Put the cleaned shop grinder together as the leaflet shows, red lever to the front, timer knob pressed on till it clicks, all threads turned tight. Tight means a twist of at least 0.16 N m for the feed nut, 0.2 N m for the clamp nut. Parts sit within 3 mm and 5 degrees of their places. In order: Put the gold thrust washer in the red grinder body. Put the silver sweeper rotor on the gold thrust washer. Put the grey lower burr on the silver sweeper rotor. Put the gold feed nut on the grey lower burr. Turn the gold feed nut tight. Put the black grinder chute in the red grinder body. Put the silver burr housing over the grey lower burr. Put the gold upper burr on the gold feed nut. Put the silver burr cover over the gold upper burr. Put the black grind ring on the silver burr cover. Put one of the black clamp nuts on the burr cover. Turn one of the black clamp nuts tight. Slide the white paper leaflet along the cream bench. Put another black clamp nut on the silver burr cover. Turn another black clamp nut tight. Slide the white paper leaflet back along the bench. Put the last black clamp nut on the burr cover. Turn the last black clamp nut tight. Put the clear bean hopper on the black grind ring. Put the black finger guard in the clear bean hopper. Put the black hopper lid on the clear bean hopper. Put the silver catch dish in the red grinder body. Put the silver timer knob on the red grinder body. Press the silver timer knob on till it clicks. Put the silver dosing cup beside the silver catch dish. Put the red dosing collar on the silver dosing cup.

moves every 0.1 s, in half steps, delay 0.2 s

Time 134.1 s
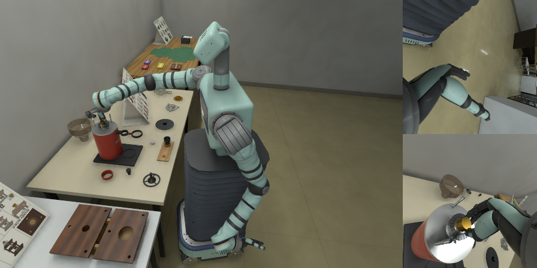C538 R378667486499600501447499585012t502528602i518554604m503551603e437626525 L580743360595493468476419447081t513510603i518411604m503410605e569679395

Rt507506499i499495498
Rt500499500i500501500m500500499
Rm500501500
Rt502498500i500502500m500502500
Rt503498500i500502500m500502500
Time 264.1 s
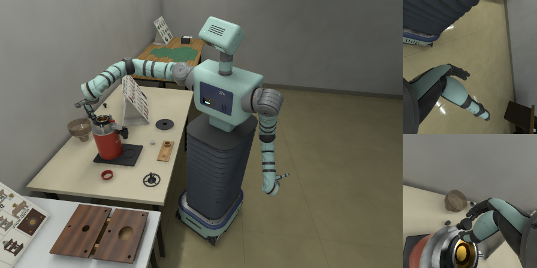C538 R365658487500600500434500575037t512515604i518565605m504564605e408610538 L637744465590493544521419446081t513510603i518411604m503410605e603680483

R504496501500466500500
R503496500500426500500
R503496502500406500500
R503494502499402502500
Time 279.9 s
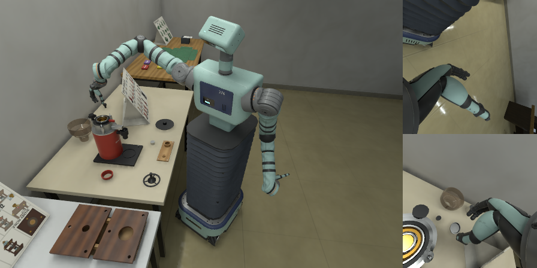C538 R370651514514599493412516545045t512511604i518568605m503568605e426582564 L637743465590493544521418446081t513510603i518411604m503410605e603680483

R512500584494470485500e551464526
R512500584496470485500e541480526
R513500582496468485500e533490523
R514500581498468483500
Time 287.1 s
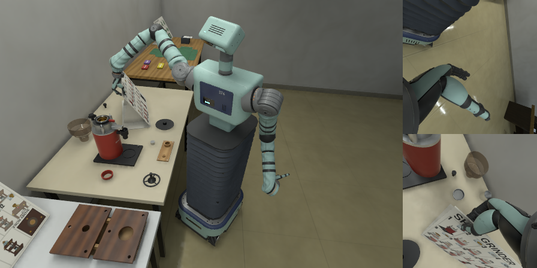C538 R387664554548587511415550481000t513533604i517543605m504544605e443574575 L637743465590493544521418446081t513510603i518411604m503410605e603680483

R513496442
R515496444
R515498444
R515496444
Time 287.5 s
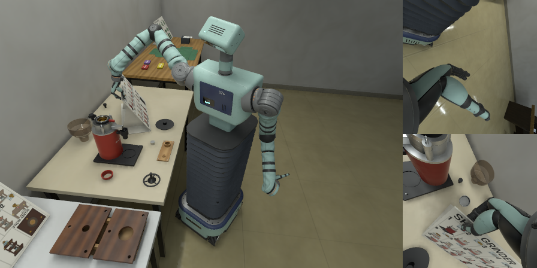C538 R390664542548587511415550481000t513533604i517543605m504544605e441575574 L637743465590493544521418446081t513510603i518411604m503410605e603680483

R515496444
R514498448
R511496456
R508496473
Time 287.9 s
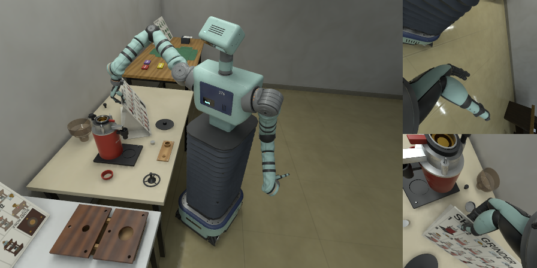C538 R393664530549587511415550481000t513533604i517543605m504544605e438576572 L637743465590493544521418446081t513510603i518411604m503410605e603680483

hold
hold
hold
hold
hold
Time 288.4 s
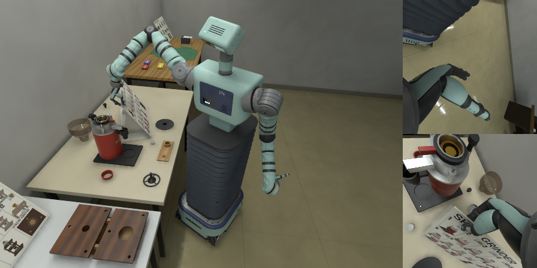C538 R394664527549587511416550481000t513533604i517543605m504544605e437576571 L637743465590493544521418446081t513510603i518411604m503410605e603680483

hold
R503496500
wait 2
Rt503515494i499490496m500494497
Rt501505498i500497499m500498499
Rt500499500i500501500m500501500
Rt500499500m500501500
Rt500499500i500502500m500502500
Rt500498500i500502500m500502500
Rt500494500i500508500m500507500
Rt500489500i500512500m500512500
Rt500488500i500514500m500513500
Rt500492500m499509500
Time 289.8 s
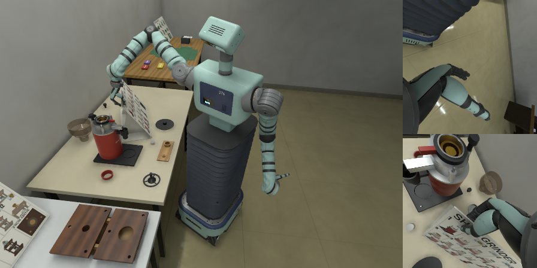C538 R394664527549587511416550481009t513528604i517548606m504549606e437576571 L637744465590493544521418446081t513510603i518411604m503410605e603680483

hold
hold
hold
hold
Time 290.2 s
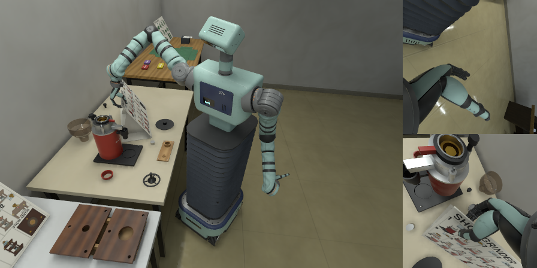C538 R394664527549587511416550481030t513518604i517561606m503560606e437576571 L637744465590493544521418446081t513510603i518411604m503410605e603680483

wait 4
R498492499
R490474497
R480456493
R476450492
R478452493
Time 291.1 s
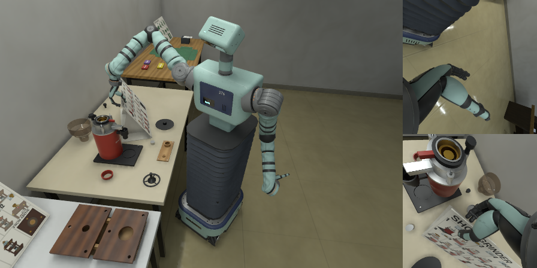C538 R391659526549587511416550481030t513518604i517561606m503560606e437576571 L637744465590493544521418446081t513510603i518411604m503410605e603680483

R488470496
R497490498
hold
hold
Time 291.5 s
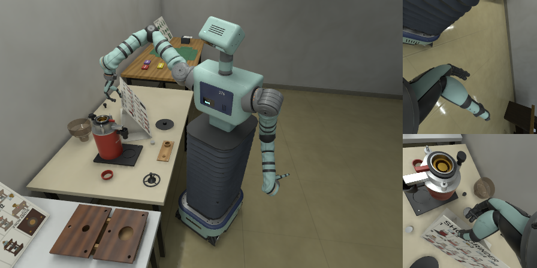C538 R388653525549587511416550481030t513518604i517561606m503560606e437576571 L637744465590493544521419446081t513510603i518411604m503410605e603680483

R486482489500494503500t500498500i501502500m500502500
R465466476500490507500t500497500i501503500m500504500
R451456465497486510500
R440448460496482512500i500502500
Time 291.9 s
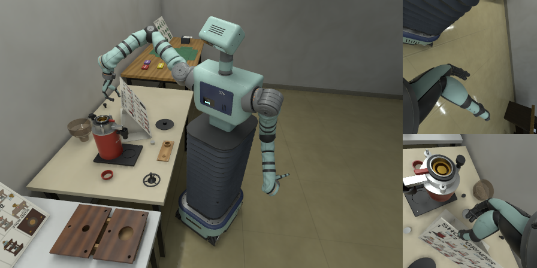C538 R384650523546588513415548477033t513517604i518562606m503562606e435577570 L637744465590493544521418446081t513510603i518411604m503410605e603680483

R435442456495480514500
R434442455495480514500
R435442456495480514500
R439444459495482514500
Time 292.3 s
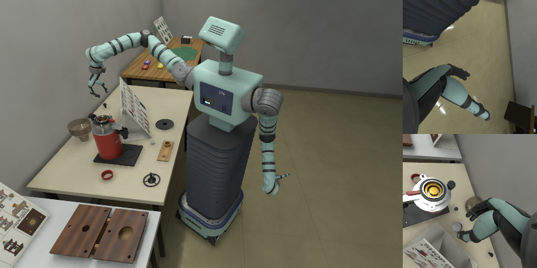C538 R369639514536592515416539463037t513515604i518564606m503564606e427583565 L637743465590493544521419446081t513510603i518411604m503410605e602680483

R453454467494486511500
R465468476496490509500
R482480487498494506500
hold
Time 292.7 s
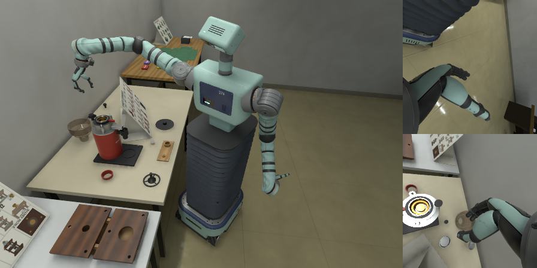C538 R357629506527595515418531452037t513515604i518564606m503564606e419589558 L637743465590493544521419446081t513510603i518411604m503410605e603680483

hold
hold
B498499500
B492494497
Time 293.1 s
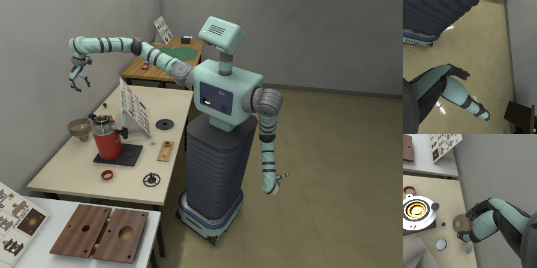C538 R356629506526595515418530451037t513515604i518564606m503564606e419590557 L637743465590493544521419446081t513510603i518411604m503410605e603680483

B485488493
B477483489
B469477485
B462472483
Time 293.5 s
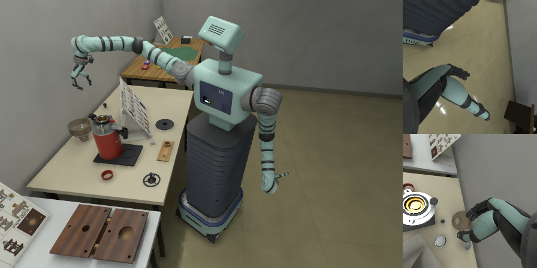C538 R356629516527595515417531453037t513515604i518564606m503564606e421589568 L637744470590493542520419445081t513510603i518411604m503410605e602680490

B456469480
B452466478
B449464477
B447462476
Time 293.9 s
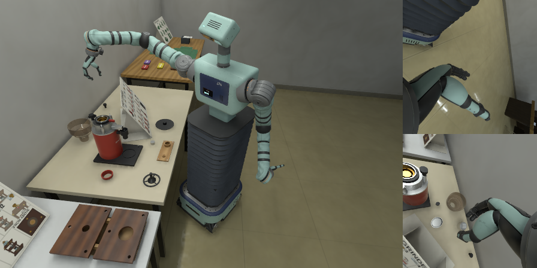C538 R359629552528595513414531458037t513515604i518564606m503564606e426589599 L636743488593493537516419444081t513510603i518411604m503410605e603680510

B446461475
B447462476
B449464477
B453466478
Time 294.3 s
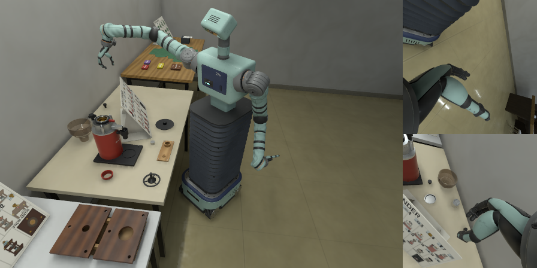C538 R364629595528595511412530465037t513515604i518564606m503564606e435590636 L636743510595493530512418443081t513510603i518411604m503410605e605680534

B457469480
B463474483
B470478486
B477483490
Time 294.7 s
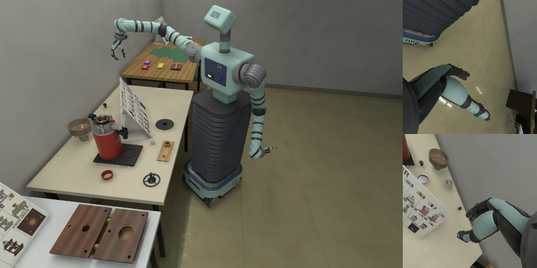C538 R372629630529595509409530470037t513515604i518564606m503564606e445590666 L638743528597494524509418443081t513510603i518411604m503410605e608680553

B485489493
B493495497
hold
hold
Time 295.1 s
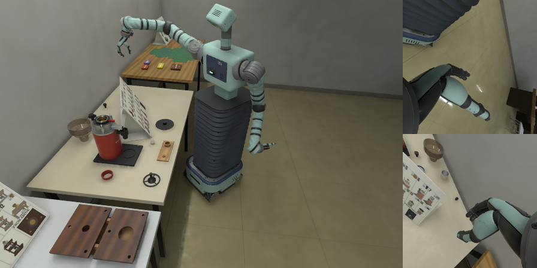C538 R376628643529595508409530472037t513515604i518564606m503564606e448590677 L639743535597494521507418443081t513510603i518411604m503410605e609680561

hold
hold
hold
hold
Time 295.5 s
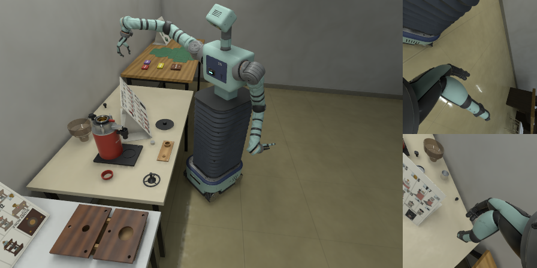C538 R375629641529595509409531472037t513515604i518564606m503564606e448590677 L638744534597493521507419442081t513510603i518411604m503410605e609680561

R503496499
hold
hold
hold
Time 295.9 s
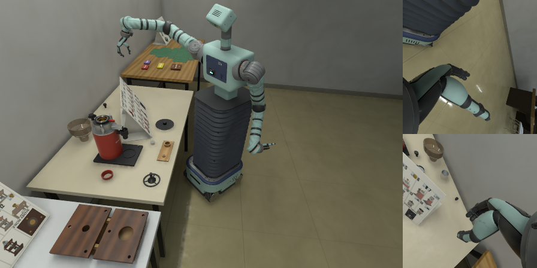C538 R375629641529595509409530472037t513515604i518564606m503564606e448590677 L638743535597493522507419442081t513510603i518411604m503410605e609680561

R502502501 L502502501
R503512499e498514499 L502512501e492514503
R502522496e499526497 L503522499e487528505
R500532496e497532497 L503530499e487536505
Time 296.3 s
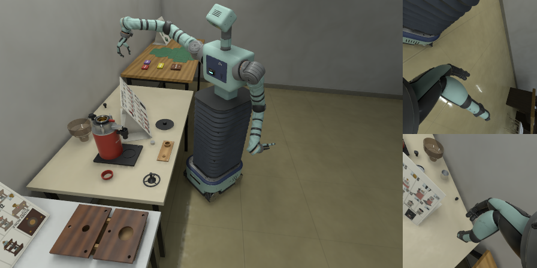C538 R375630642529595509409530472037t513515604i518564606m503564606e448591677 L638745535597493522507418443081t513510603i518411604m503410605e608681561

R501538498501500498500e499532497 L502538501e487538501
R503548499e501532498 L502548501501500498500e488542493
R503544499e502530496 L502546501e490542493
R503538499e502528496 L503540499e491540501
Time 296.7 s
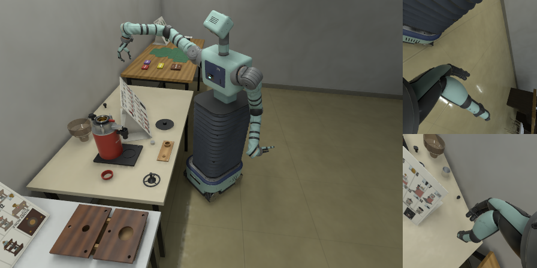C538 R375641641530595509409532472037t513515604i518564606m503564606e448598676 L639754535597492522507419442081t513510603i518411604m503410605e606690560

R502534501e502528494 L502536501e492538503
R502536501e503526493 L502538501e493538501
R503534499e501524492 L502536501e493538501
R503534499e502524490 L502536501e491538501
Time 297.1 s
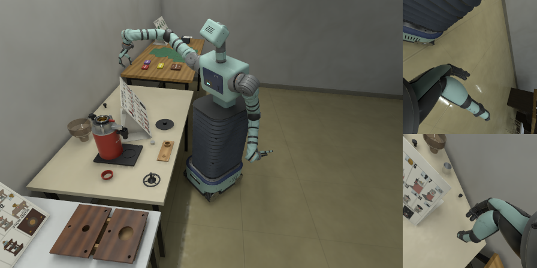C538 R374650641530595509409531472037t513515604i518564606m503564606e449604675 L639763535597492522506419442081t513510603i518411604m503410605e604699560

R503534499500500500500e502524490 L502538501e492538499
R503532499e503524488 L503536499e494538499
R503534499e504524486 L503536499e494540499
R502538501e504524486 L500540500e491542501
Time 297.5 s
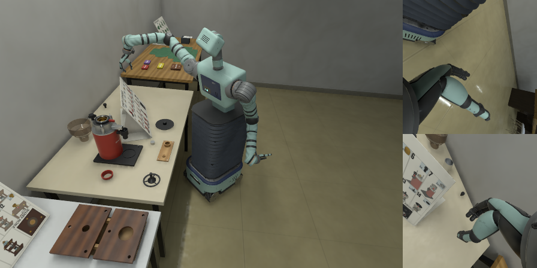C538 R374659641530595509409532472037t513515604i518564606m503564606e449609673 L639772535597492522506419442081t513510603i518411604m503410605e602707560

R502536501e505526485 L500540500e489542500
R504534500e505528485 L502538501e491540501
R504536500e505530485 L502540501e492540499
R504536502e503530484 L503540499e490542498
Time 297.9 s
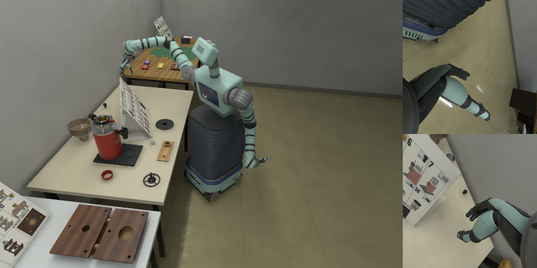C538 R374668641530595509409532473037t513515604i518564606m503564606e451615669 L639781535597492522507419442081t513510603i518411604m503410605e600716561

R504532502e503532484 L501538498e489540500
R502530501e503534484 L500536500e491540501
R504532502e505536485 L500538500e488540502
R506526501e506536485 L501534498e488540503
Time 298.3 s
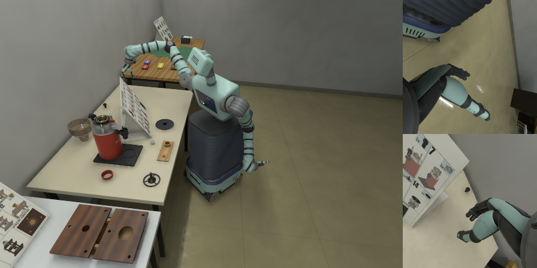C538 R374677641530595509409531472037t513515604i518564606m503564606e452622666 L639790535597492522506419442081t513510603i518411604m503410605e598725561

R506516502499500502500e506536485 L499526497e488536508
Re506524492 L498516499499500502500e489522506
R504496502 L500506500e492508503
R506494502
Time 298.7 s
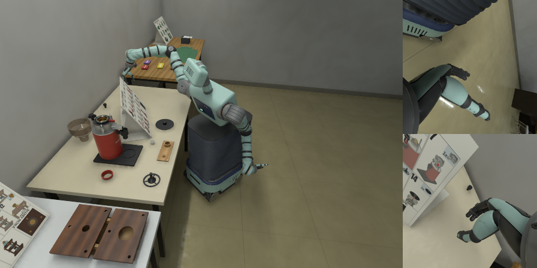C538 R375682641529595509409531472037t513515604i518564606m503564606e454629663 L638796535597493522507419442081t513510603i518411604m503410605e596732562

hold
hold
hold
R482508497498492506500e483522510
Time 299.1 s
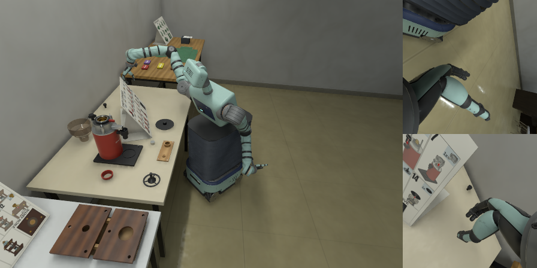C538 R375681642529595509409531472037t513515604i518564606m503564606e454628663 L638796535597493522507418443081t513510603i518411604m503410605e595732562

R459518495497484512500e466542518
R437530490495480515500e448552510
R420536483495478517500
R414536476493476517500
